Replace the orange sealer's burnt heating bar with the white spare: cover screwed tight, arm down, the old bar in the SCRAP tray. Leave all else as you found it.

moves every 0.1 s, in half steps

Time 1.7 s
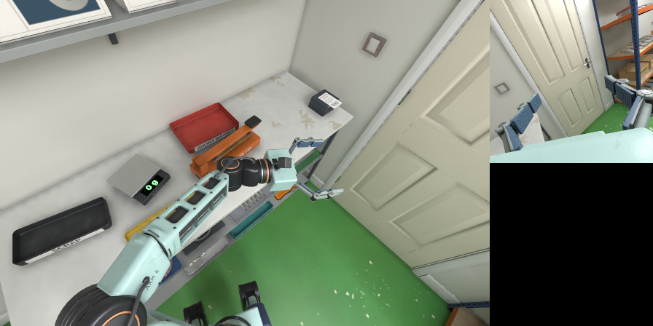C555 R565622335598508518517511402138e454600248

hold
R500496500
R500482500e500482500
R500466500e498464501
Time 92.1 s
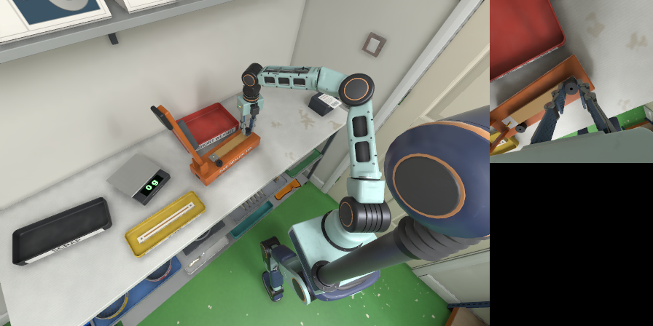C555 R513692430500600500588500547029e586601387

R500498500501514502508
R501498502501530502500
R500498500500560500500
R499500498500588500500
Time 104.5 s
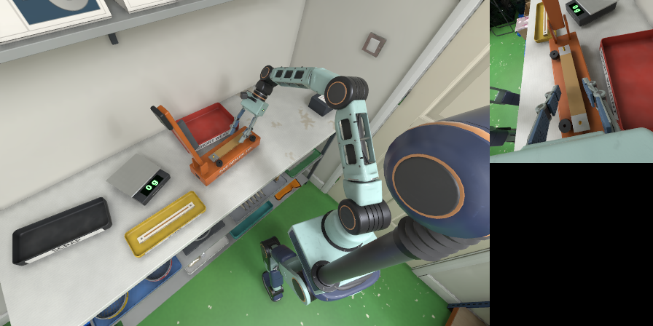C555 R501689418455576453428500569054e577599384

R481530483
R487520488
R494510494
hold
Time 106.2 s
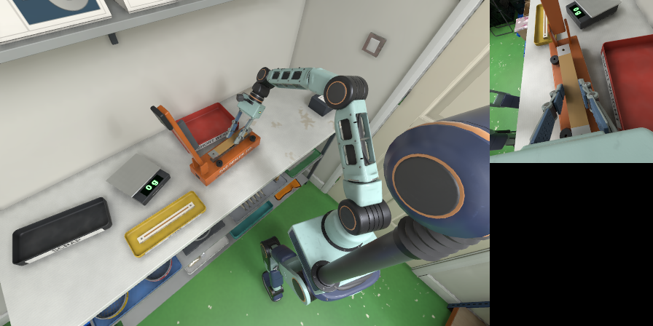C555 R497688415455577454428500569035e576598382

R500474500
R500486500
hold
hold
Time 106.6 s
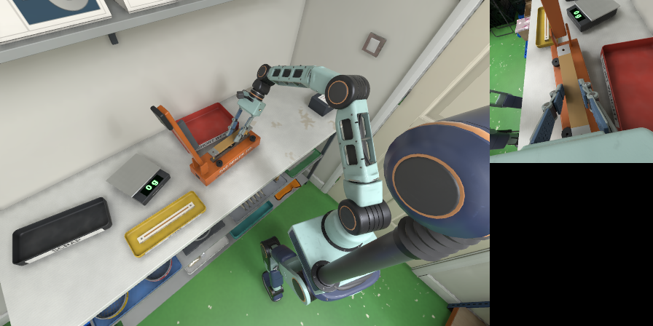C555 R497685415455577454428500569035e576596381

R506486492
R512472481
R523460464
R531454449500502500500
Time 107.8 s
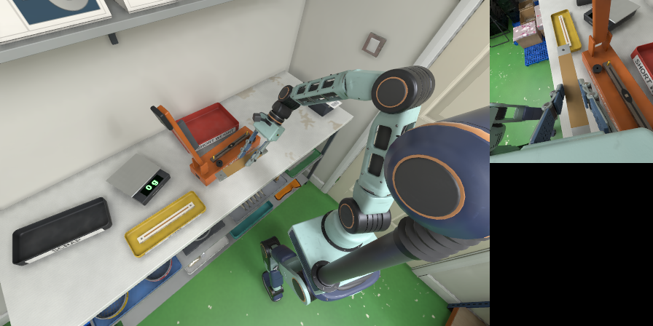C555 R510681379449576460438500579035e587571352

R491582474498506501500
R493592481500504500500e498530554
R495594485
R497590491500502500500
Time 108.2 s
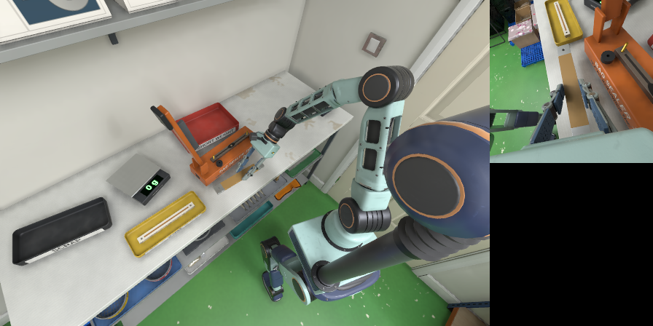C555 R508701375448576461440500580035e586578363

R498572494
R501554496502502499500
R502532499
R500520500
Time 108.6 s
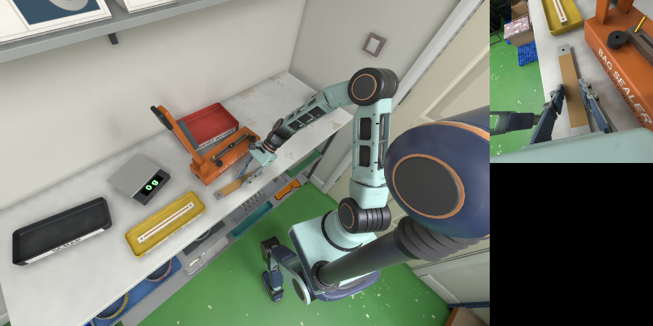C555 R508712374447576462442500581035e585585372

hold
hold
R500504500500500500518
hold
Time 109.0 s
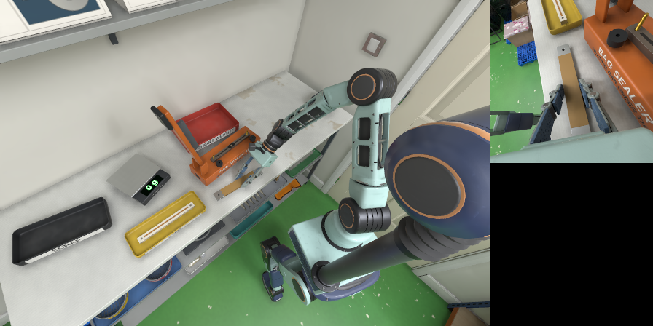C555 R508712375447576462442500581043e585585373

R500502500
hold
hold
hold
R503488503
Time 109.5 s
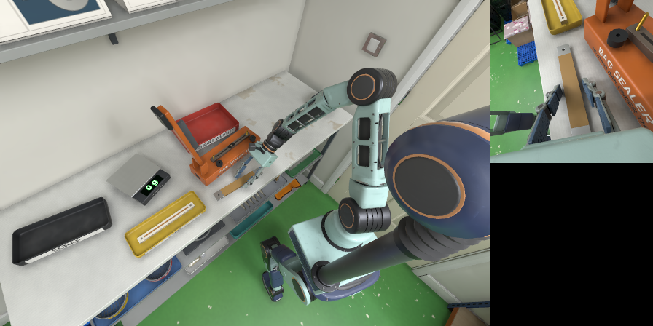C555 R508712374447576462441500581053e585585373

R509470507
R513448512
R512432521
R505422537500498500500
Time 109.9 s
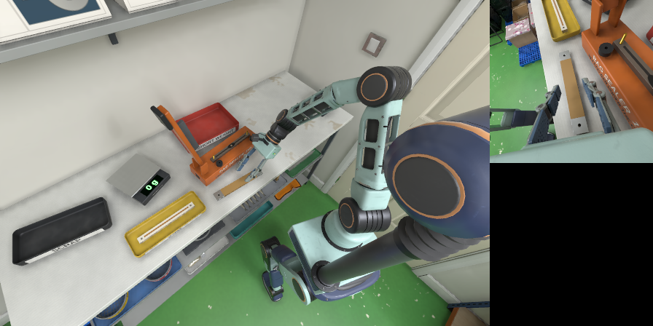C555 R510700378447576462442500581054e587579366

R500422547500496500500
R494428561500494500500
R494440572500492500500
R492460586498490501500
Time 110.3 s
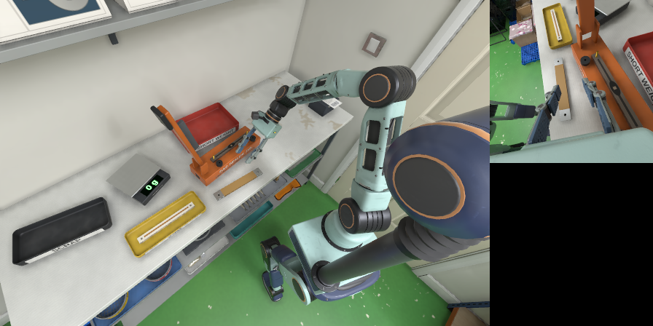C555 R509686390449577461438499579054e586577363

R490476593498488501500
R492488598500488500500
R492492596500488500500
R493494587500490500500
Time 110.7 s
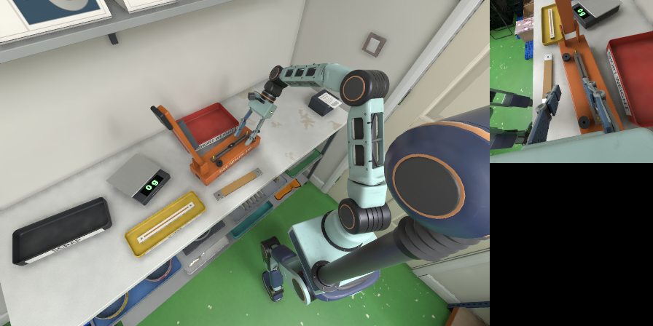C555 R507682413454576455430500572054e582588375

R494496579502492499500
R494498555
R496500536501498502500
R498500518
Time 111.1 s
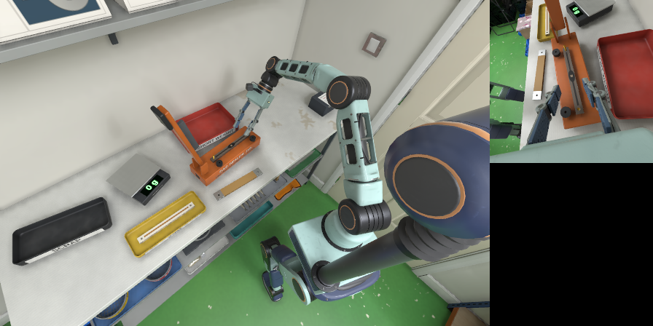C555 R506682424456577453428500569054e578599384

hold
hold
hold
hold
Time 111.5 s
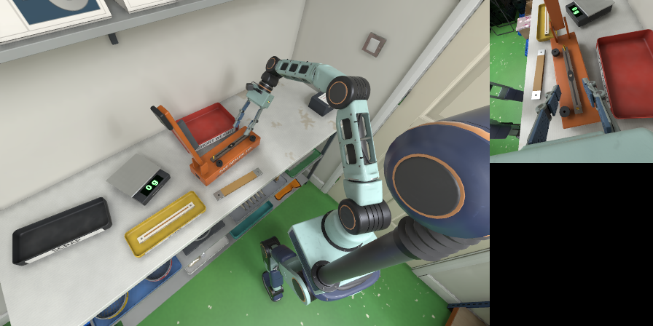C555 R506682424456577454428500569054e578599384

R492510494500500500491
R485524486
R477540476
R472548470
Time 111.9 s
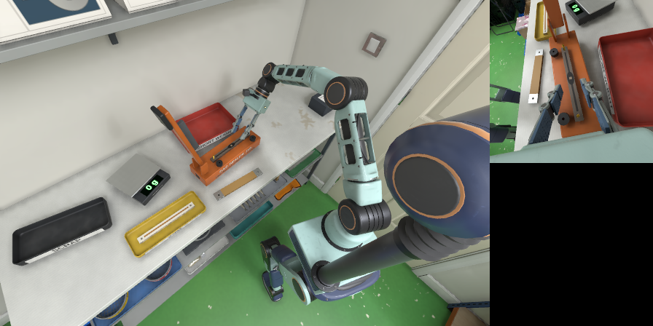C555 R502688420456577453428500569045e577600384

R473548471
R476542475
R481532481
R487520488
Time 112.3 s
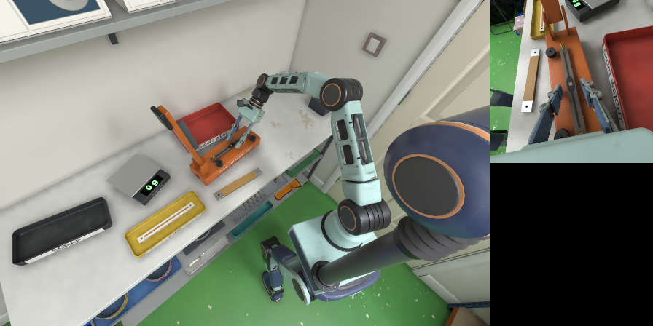C555 R497697415456577453428500569045e574601384

R494510494
hold
hold
hold
R500500500500502500469
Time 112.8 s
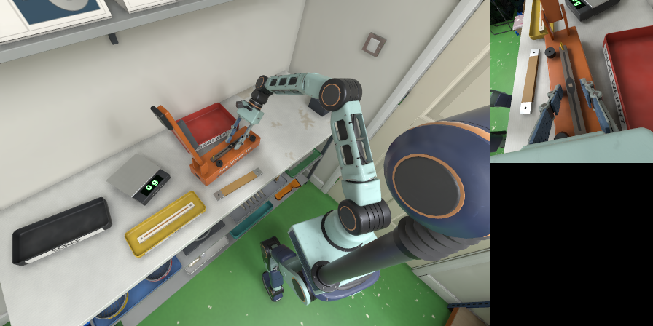C555 R497698415456577454428500569044e574601384

hold
hold
R501500502
hold
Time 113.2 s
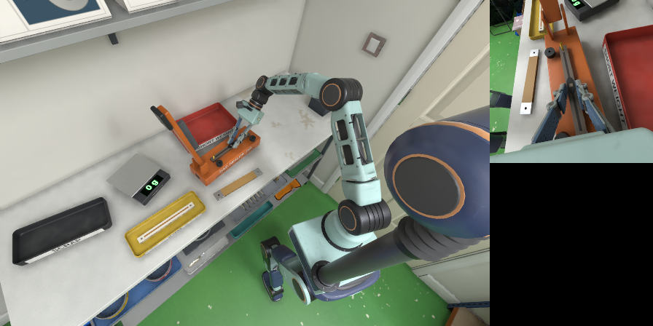C555 R497698415455577454428500570022e574601384

hold
R500492500
R500478500
R500464500
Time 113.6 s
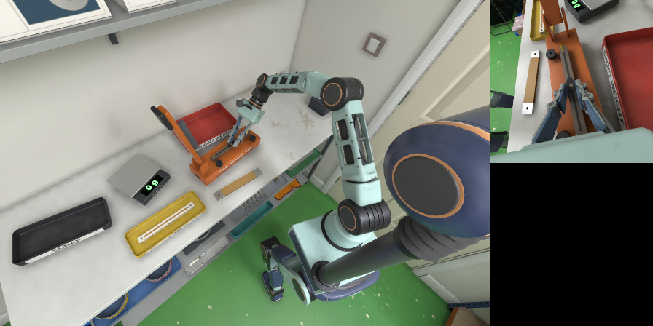C555 R497696415455577454428500570021e574600384

R500458500
R500458500
R500460500
R500472500
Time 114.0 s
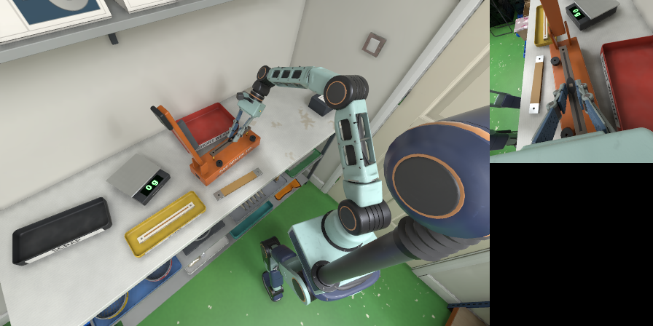C555 R497687415455577454428500570021e575596381

hold
hold
R500500500
hold
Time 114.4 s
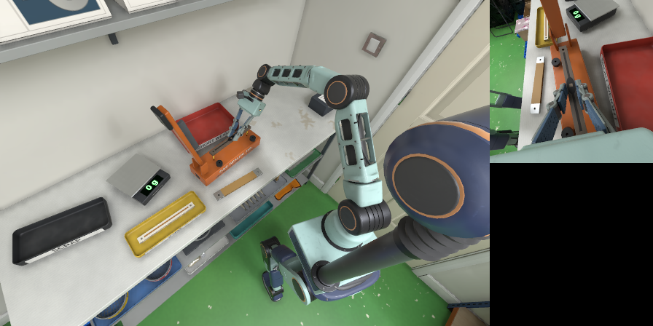C555 R497685415455577454428500570021e575596381

R504492494
R511480488
R522464473
R536450458
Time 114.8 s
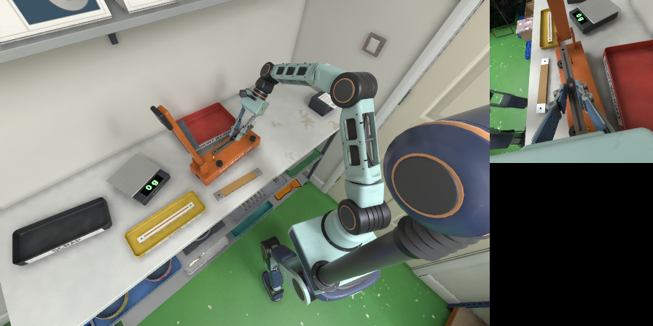C555 R499681412455577454428500570021e577591377

R548452443
R552468433499498498500e539444444
R538484427499500498500
R512492419497504499500
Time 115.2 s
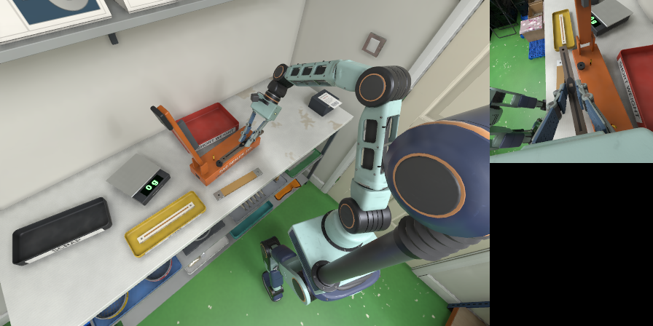C555 R510673396454577455429499571021e585579365

R482496413497508499500
R455498414500512500500
R437498418500512500500
R428498422500514500500
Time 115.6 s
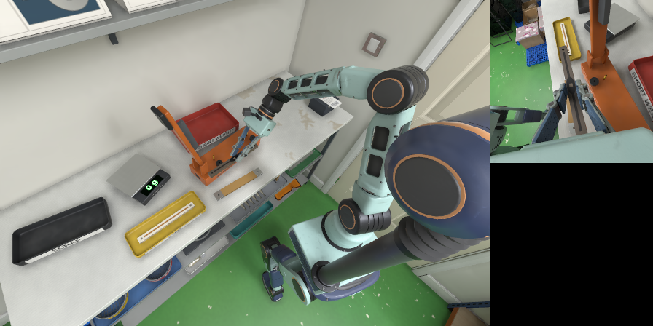C555 R499673377451577459436500577021e584571352

R423498427498514501500
R420498429498514501500
R418500431501514502500
R419500433501516502500
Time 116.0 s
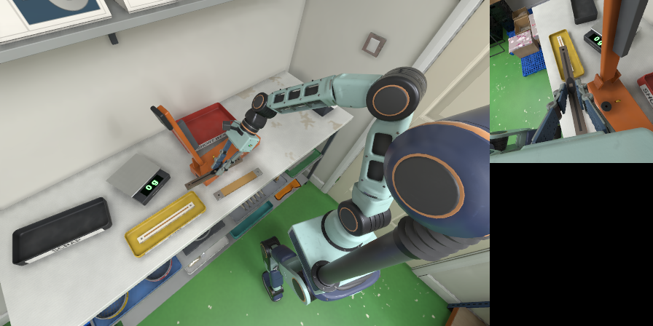C555 R482673361447577465445500583021e580569345

R418498430499516503500
R416496430499516503500
R416498430501514502500
R418498431500514500500
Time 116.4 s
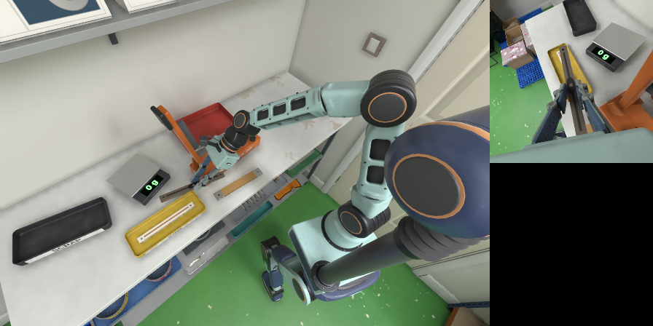C555 R464673345443577471455500589021e574569341

R418498430498516501500
R416498432499516503500
R420498435501514502500
R425496439501512502500
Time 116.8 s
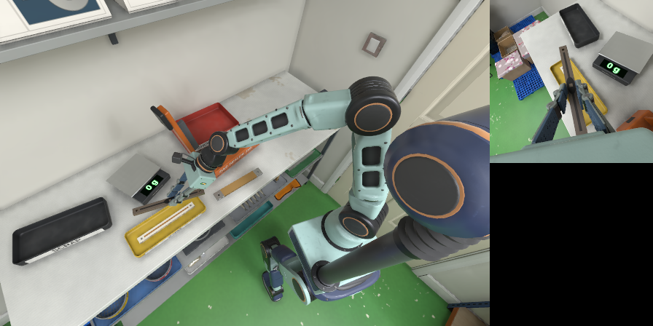C555 R447673330440577477465500594021e564571336

R440496449499512503500
R456498467501508502500
R474498482501504502500
hold
